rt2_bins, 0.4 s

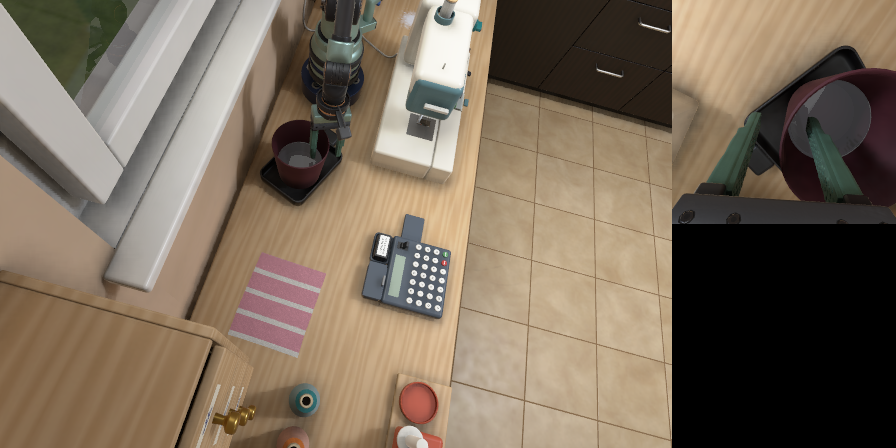R 230 -162 87, 10 -7 -99, -35 -94 3, 50. Camera 652 -491 908, -28 28 -92, 51 85 11

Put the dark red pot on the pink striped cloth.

0 128 128 128 128 128 127 223
